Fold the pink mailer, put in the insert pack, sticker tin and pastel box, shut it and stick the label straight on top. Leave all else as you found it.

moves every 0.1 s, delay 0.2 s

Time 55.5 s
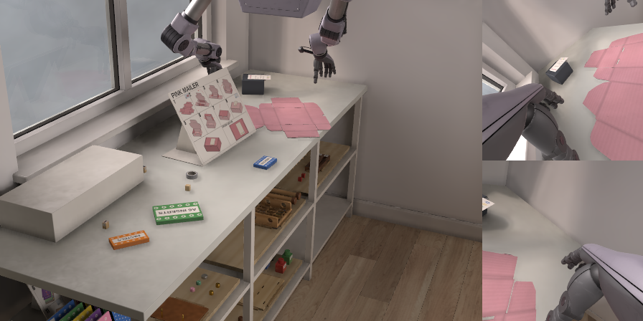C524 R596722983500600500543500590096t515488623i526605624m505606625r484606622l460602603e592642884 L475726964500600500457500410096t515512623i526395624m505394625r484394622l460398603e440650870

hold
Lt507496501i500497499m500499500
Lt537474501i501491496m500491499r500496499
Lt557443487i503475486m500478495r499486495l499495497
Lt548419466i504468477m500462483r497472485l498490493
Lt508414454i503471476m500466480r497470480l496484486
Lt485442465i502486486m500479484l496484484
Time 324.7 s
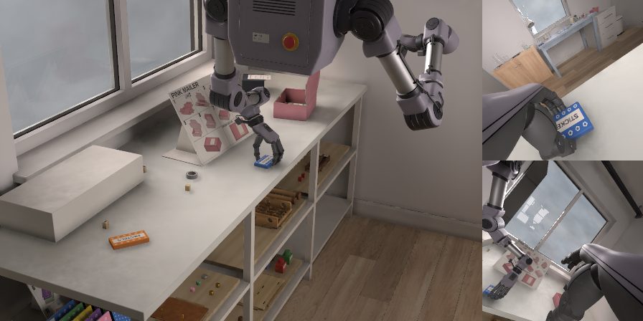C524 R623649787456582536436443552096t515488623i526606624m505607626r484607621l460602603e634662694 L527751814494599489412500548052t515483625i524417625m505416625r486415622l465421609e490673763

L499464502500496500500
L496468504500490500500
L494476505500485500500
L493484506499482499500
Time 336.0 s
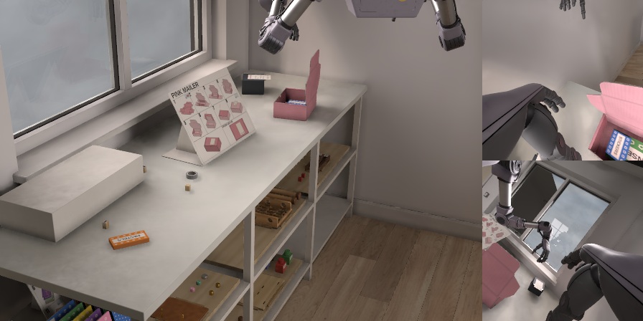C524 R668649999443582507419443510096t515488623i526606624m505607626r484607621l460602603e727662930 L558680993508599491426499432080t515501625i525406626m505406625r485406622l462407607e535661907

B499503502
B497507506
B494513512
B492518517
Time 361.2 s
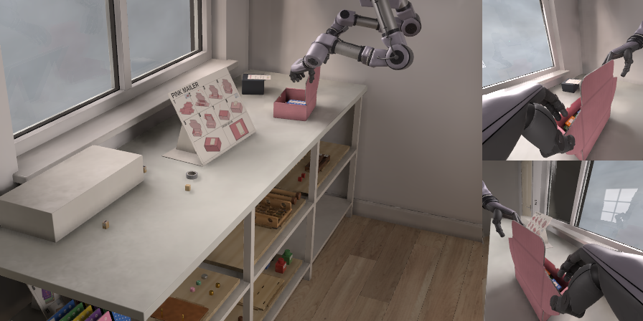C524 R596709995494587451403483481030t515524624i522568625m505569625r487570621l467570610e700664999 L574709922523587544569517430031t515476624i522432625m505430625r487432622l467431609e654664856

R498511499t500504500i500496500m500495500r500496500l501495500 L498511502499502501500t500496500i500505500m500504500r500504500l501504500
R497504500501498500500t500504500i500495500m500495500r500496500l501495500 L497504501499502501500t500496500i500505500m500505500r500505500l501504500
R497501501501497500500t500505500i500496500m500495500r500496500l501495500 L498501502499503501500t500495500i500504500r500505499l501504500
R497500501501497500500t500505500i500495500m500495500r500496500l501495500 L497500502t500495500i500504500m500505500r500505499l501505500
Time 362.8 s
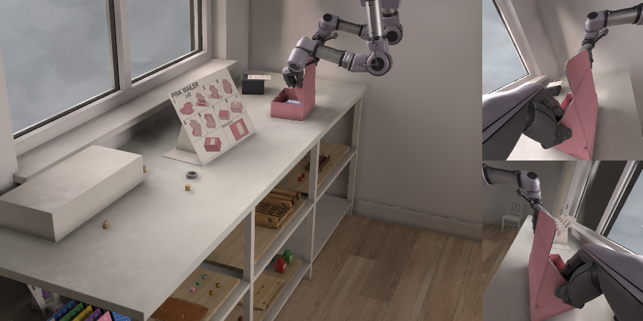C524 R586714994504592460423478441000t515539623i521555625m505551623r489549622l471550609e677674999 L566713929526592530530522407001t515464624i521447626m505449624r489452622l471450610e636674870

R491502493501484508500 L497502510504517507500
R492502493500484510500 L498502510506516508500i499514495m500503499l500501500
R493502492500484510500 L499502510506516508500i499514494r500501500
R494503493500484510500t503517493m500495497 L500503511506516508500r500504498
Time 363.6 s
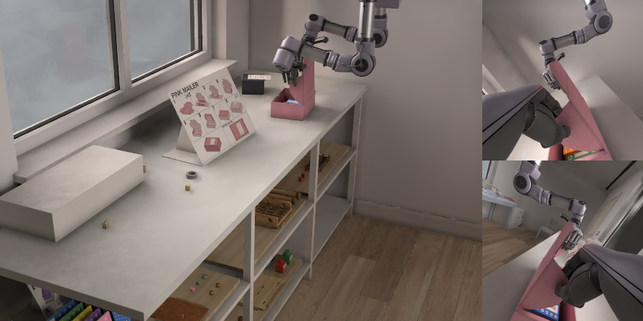C524 R579715989498593463464465414000t515540623i521553625m505553625r489549622l471550609e661677999 L563715937519593532480535408000t515462624i521449625m505448624r489449623l472451610e623677881

R486511501496499490500t503516494m500491495r500499500 L488512509498500489500i499510496r501509496
R487512503495504485500 L488513506495495485500m500505497r500505498
R488514504495507483500 L488516505495493484500
R488518505495508483500t504516494i499491496m500490494 L488519504495492483500
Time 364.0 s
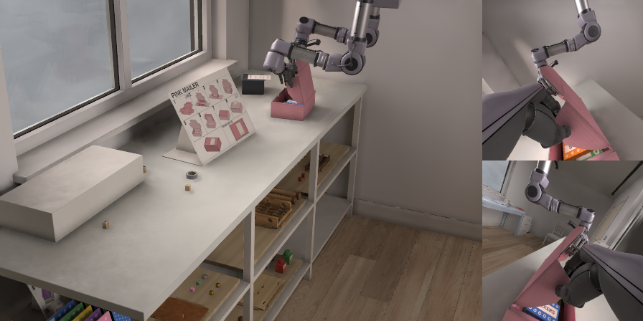C524 R574718989509590458464464414000t515540623i521552625m505554625r489549622l471550609e649677999 L559718940532590529481536409000t515462624i521449625m505448625r489449623l472451610e613676886

R488521506494509484500 L488522503496491483500
R489522506494509484500 L489524503497491483500t504481493m500507496r501509496
R491523505494507485500 L490525502497492485500
R492522504495505487500i499492497m500488493r500498499 L492525500497494487500
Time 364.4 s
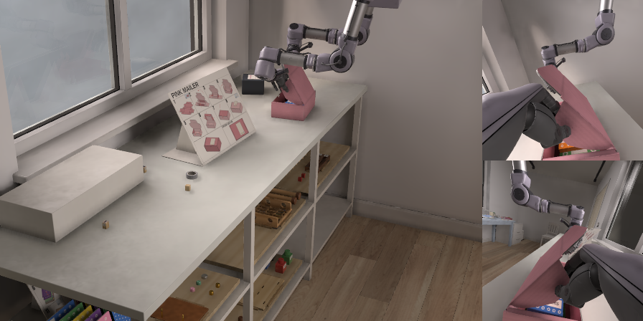C524 R569725991525582449447467422000t515540623i521552625m505554625r489549622l471550609e639675999 L553724942550582528499533405000t515462624i521449625m505447625r489447624l472451610e602675889

R497515503497504492500 L497518500498496492500
R499507501
hold
Rt503515494m500487492 Lt499481493i499510496
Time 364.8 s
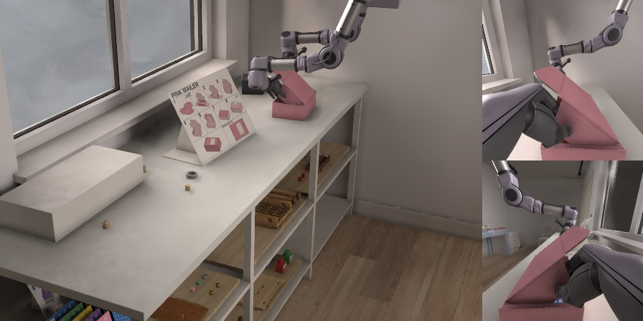C524 R567731992532576444440471426000t516540623i521553625m505554625r489549622l471550609e632672999 L551730942559576526506529404000t518463624i521448625m505447625r489448624l472451610e594672891

Rt503519492i499489495m500486491 Lt499485495i499508497m500505497r501506497
Rt505531484i499482492m500483489 L501503499501498500500t500495499i500503499m500502499r500502499
Rt505534482i498481491m500482488 L500502499t500501500i500499500m500499500r500499500
Rr500498499 L499501499l500499500
Rt506533482m500481488 L498500499t500499500i500501500r500501500
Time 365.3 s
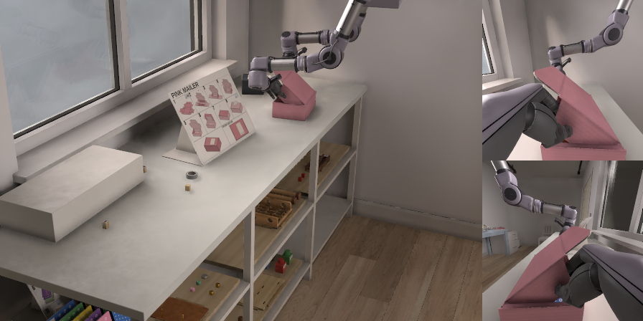C524 R567731992532576444440471426000t515541623i521553625m505554625r489549622l471550609e632672999 L551730942559576527506529404003t518465625i521447626m505446625r489447624l472451610e594672891

Rm500481487 L498499499500500500500t500499500i500501500r500501500
L496498499501499501500t500500499i500499500m500499500r500499499l500498500
L493494500503494505500t500504499i500495499m500494499r499494500l499495500
L490490500505489509500t499500499i500497499m500497500r500497499l499497500
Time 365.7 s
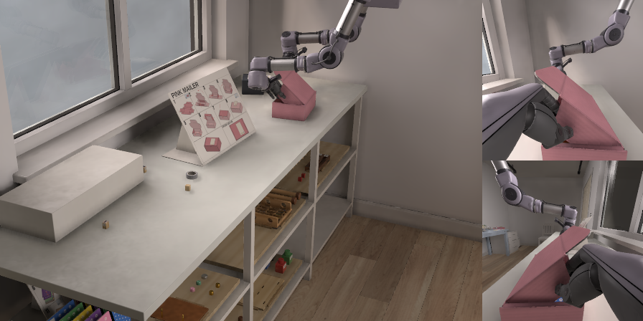C524 R567730992533576444440471426000t515541623i521553625m505554625r489549622l471550609e632672999 L550730942558577528507529405005t518466625i521446626m505446625r489446624l471450610e594672891

L489489500507486511500t499503499i501495499m500496500r500495499l499495500
L489490498507486512500t499505500i501492500m500494500r500495496l498490500
Rt505531483i498480490m500481487 L491491489504487514500t499505500i501491500m500494500r499490498l498491500
L494492480501488515500t499502501r500495499
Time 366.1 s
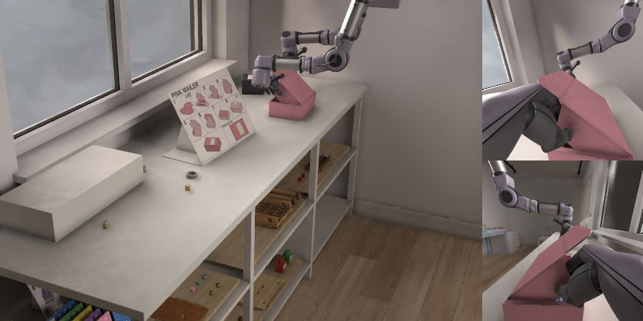C524 R567730992532576444440471426000t516542623i521553625m505554625r489548622l471550609e632672999 L545726942541581543518539410015t517469623i522440625m505439625r488439622l470443610e602674884

L496492476500489517500t499502501i501494501m500497501r500497500l499494500
Rm500480486r500499499 L496491476500490517500t499502501i500497500m500497501r500499500l499494500
L496489481501494516500t499503500m500496500r500497500l499494500
L494487488502498514500t500501500i500502500m500498500r500499500l500498500
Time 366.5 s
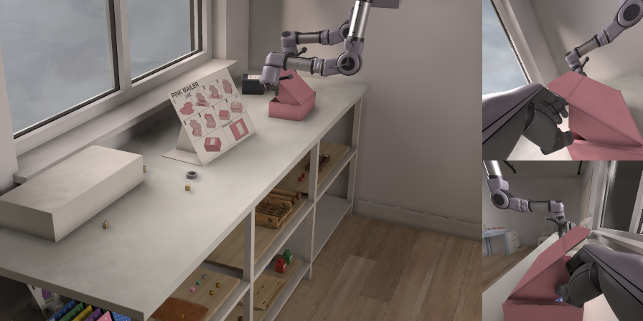C524 R567730992532576444440471426000t516541623i521553625m505554624r489548621l471550609e632672999 L541722934514587547522544413026t516473625i523430626m505434625r487433622l468434610e613675871

L494486493502501511500t500504500i500499500m500496500r500496500l499496500
L495487495503502509500t500502500i500501500m500498500r500498500l500498500
L495486497503503509500t500505500i500497500m500495500r500496500l499495500
L496487498503503509500t500501500i500499500m500499500r500499500l500499500
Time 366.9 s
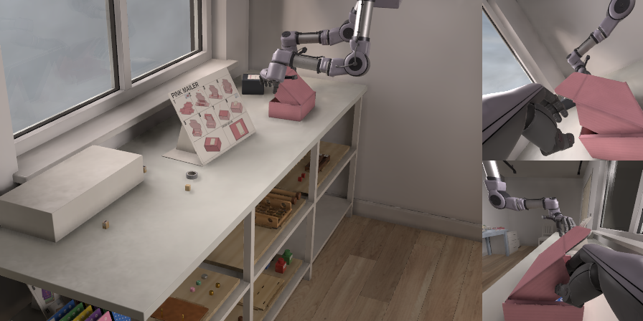C524 R567730992532576444440471426000t516541623i521553625m505554624r489548621l471550609e632672999 L538717930499587550514549414032t515476625i523429626m505430625r487429622l467429610e616673864

Rt505531484m500479485 L496488499503503509500t500504500i500497500m500496500r500497500l499497500
L497490498502503508500t500501500i500499500m500499500r500499500l500499500
L498490499503502508500t500504500i500496500m500496500r500496500l499496500
L500492501503502507500t500501500i500499500m500499500r500499500l500499500
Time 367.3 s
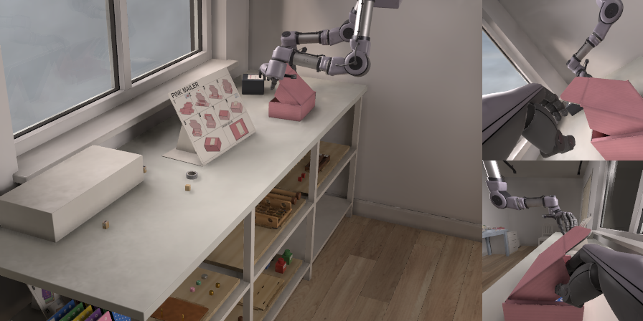C524 R567730992532576444440471426000t516541623i521553625m505554624r489548621l471550609e632672999 L536712930490584553504554416038t515479625i523427626m505427625r487427622l466426610e615672860

L501493502503502507500t500504500i500496500m500497500r500496500l499497500
L501494503503501507500t500501500i500499500m500499500r500499500l500499500
L503495503504501507500t500504500i500496500m500496500r500496500l499496500
L504497504504501507500t500501500i500499500m500499500r500499500l500499500
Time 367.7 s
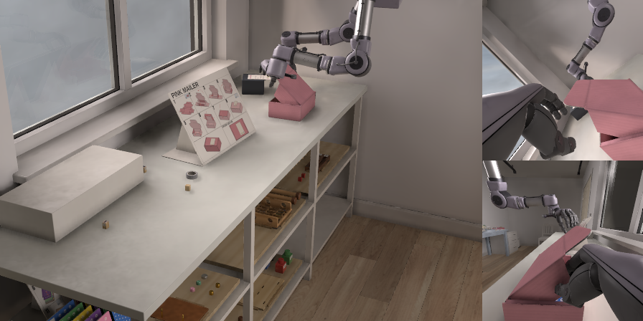C524 R567730992532576444440471426000t516541623i521553625m505554624r489548621l471550609e632672999 L536708930483581557496557418044t515482625i523424626m505424625r487423622l466423610e616671858

L505497505504500506500t500504500i500496500m500496500r500496500l499497500
Rt504530484i498481491 L506498506504500506500t500501500i500499500m500499500r500499500l500499500
L507499507504500506500t500504500i500496500m500496500r500496500l499496500
L507500507504500506500t500501500i500499500m500499500r500499500l500499500
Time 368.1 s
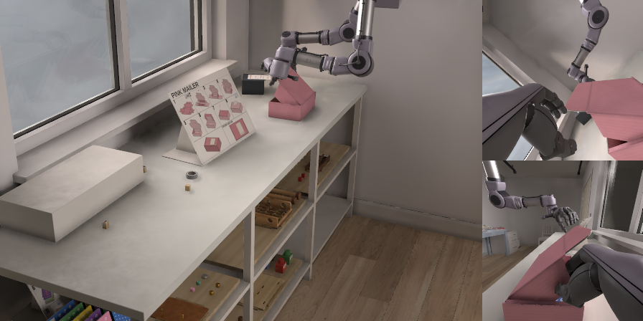C524 R567730992532576444440471426000t516541623i521553625m505554624r489548621l471550609e632672999 L538707933476575561491561421050t515485625i523421626m505420626r486420622l465420610e619671858

L508501508504500505500t500504500i500496500m500496500r500496500l499496500
L508501508504500505500t500501500i500499500m500499500r500499500l500499500
L508501509505500505500t500505500i500496500m500496500r500496500l499496500
L508502508504500505500t500502500i500499500m500499500r500499500l500499500
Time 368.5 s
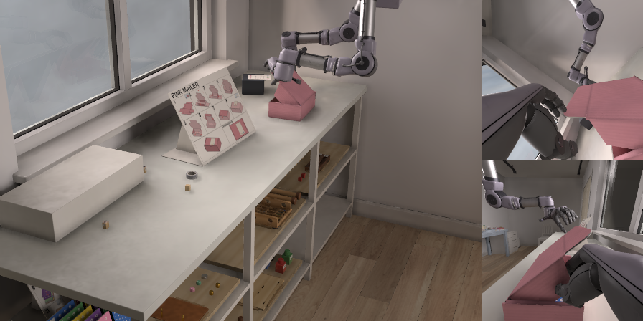C524 R567730992532576444440471426000t516541623i521553625m505554624r489548621l471550609e632672999 L541707936470570565486564425056t515488625i524418626m505417625r486417622l464417610e623672859

L509502509504499505500t500505500i500496500m500496500r500496500l499497500
L509502510504499505500t500502500i500498500m500499500r500498500l500499500
L508504512505500505500t500505500i500495500m500495500r500495500l499498500
L506506514504500505500t500502500i500498500m500498500r500498500
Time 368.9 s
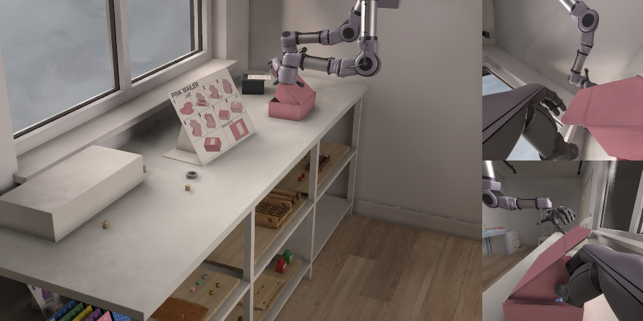C524 R567730992532576444440471426000t516541623i521553625m505554624r489548621l471550609e632672999 L544707940465563569481567429063t515492625i524414626m505414625r486414622l464413610e627673862

L502509515503500503500t500505500i500496500m500495500r500496500l499496499
L498509514t500507500i501493500m500493500r499493500l499494498
L496506509t500510500i501491500m500490500r499490500l498492497
L499503504500500500500t500510500i501490500m500490500r499490500l498491496
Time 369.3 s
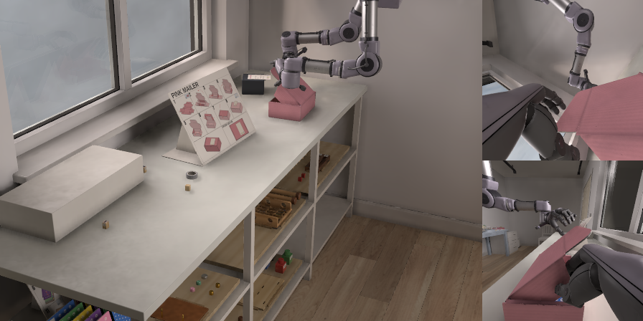C524 R567730992532576444440471426000t516541623i521553625m505554624r489548621l471550609e632672999 L544710947462558572478570432078t515500625i525407626m505407626r485407622l463408608e627674869

L500501500t501510499i501490499m500490500r499490500l498492496
Lt501507498i501493498m500492499r499493500l499494497
Lm500495500r500496500
Lm500498500
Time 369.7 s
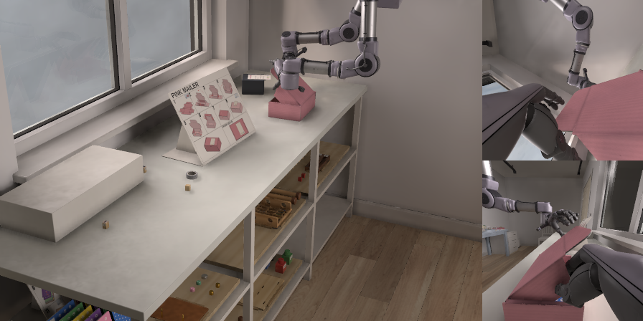C524 R567730992532576444440471426000t516541623i521553625m505554624r489548621l471550609e632672999 L544711947462558572478570432096t515510624i526396625m505396625r484395622l461400605e627675870

hold
hold
L498504505
L495509511
L494511515
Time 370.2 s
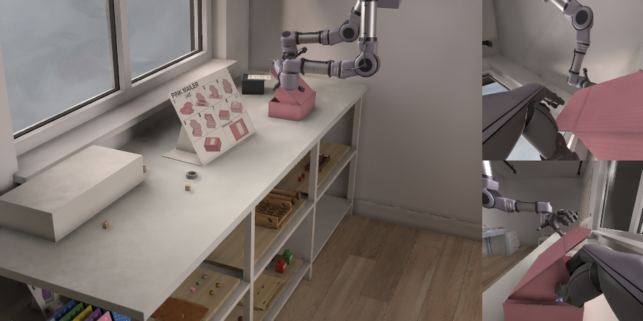C524 R567730992532576444440471426000t516541623i521553625m505554624r489548621l471550609e632672999 L544712948462558572478570432096t515512623i526398626m505393625r484394622l460398603e627675871

Rt503523489i499486494m500485491 L495510513
R500501500t501508497i500495498m500494497 L497506508
R500500501t500499500i500501500m500501500r500501500 L498503503
R500499501l500501500
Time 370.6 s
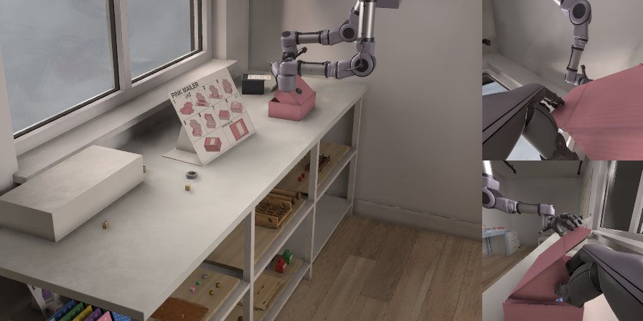C524 R567730992532576444440471426000t516541623i521554625m505554625r489548621l471550609e632672999 L542715953462558572478570432096t515512623i526398626m505393625r484394622l460398603e624676877

R500498501500501500500
R499498501r500501500l500501500
R498497502500501501500t500498499i500501499m500501499r500503500l499503500 Li501495498m500501500
R496495503500504504500t500494500i501507499m500506499r499506500l498508500 Li501494498
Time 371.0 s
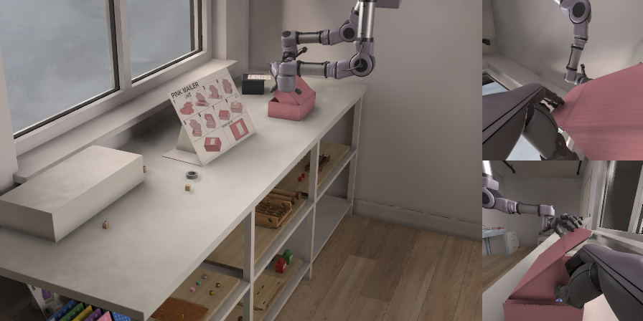C524 R567730992532576444439471426002t516539623i521555626m505556625r489549621l471551609e632673999 L542715953462558572478570432096t515512623i526398625m505393625r484394622l460398603e624676877

R495493504500507506500t500496501i500505500m500503500r499507500l499506500 Lm500502500
R493493505501510509500t499495501i501506500m500505500r499508500l499507500 Li500497499
R491491505501512512500t499495501i500503501m500504501r499513500l498507501 Li500501500
R494491507503512512500i500504501m500504501r499509501l498507501
